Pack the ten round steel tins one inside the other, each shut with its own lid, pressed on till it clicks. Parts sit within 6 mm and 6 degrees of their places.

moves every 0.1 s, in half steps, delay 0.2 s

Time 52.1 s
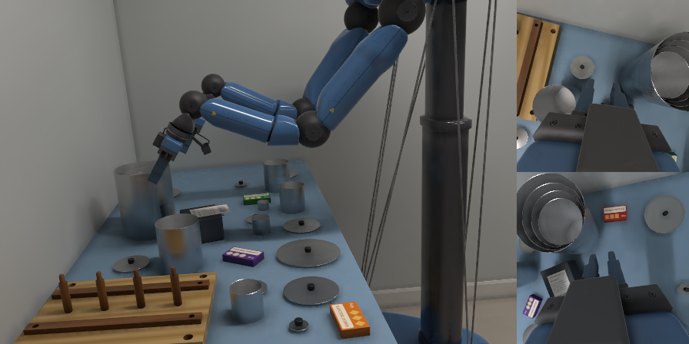C515 R434588651451587498495500600021e534569670 L422592574446584498495500600032e530566575

R606522527500500484500 L566528422500498484500
R606524527502500486500 L566526422502498486500
R606526527502500486500 L567526421500498484500
R606530527502500486500 L569526422501498483500
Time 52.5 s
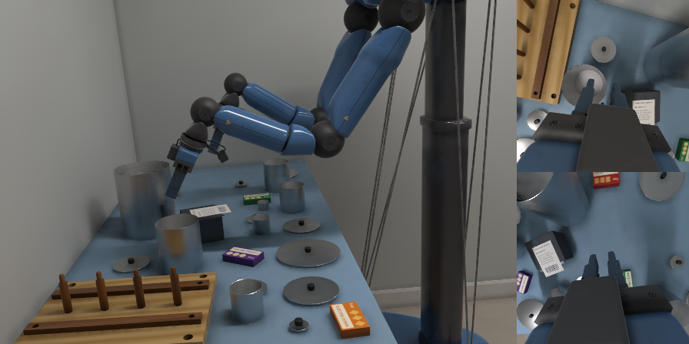C515 R461593657462592498494500600021e549578675 L438598554456590497494500600032e538571569

R604534526502500486500 L567526421501496480500
R603536527500498487500 L567528421501496480500
R603536527500498487500 L566528422500498482500
R601536526502500488500 L566526422501500483500
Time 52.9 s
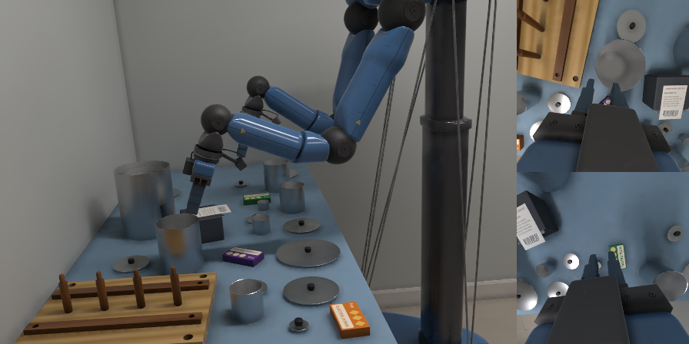C515 R481600662469595498494500600021e566583679 L451604539468595498492500600032e543573562

R601534526502500488500 L566526422500500484500
R603534524500500487500 L566528422500500487500
R603534524500500487500 L565528421500500487500
R603532527500498487500 L563528420500500487500
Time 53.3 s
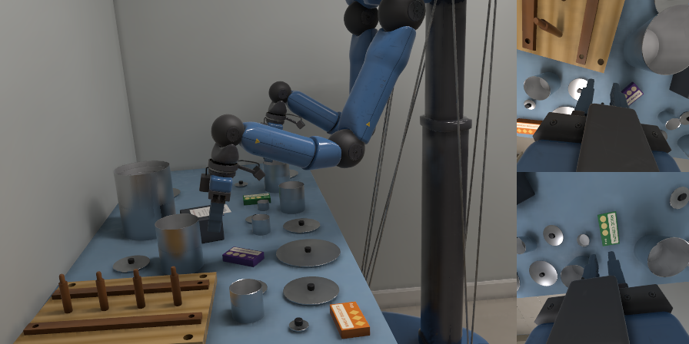C515 R503607668478597498493500600021e587585684 L466610522479598499492500600032e548574556

R603530527502498486500 L563528420499500489500
R603530527503500487500 L563528423501502490500
R603528524502500488500 L563528423501502490500
R603528524500500487500 L562528421499502492500
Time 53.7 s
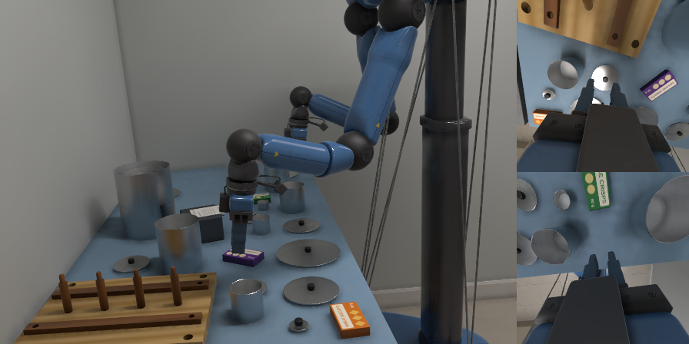C515 R526614674487599499493500600021e608582687 L480616504487599499493500600032e551574550

R601528526502500486500 L562528421499502492500
R596526524500498487500 L562532421499502492500
R575520519501498490500 L559536424499502492500
R552512513501500493500 L554536430499502492500
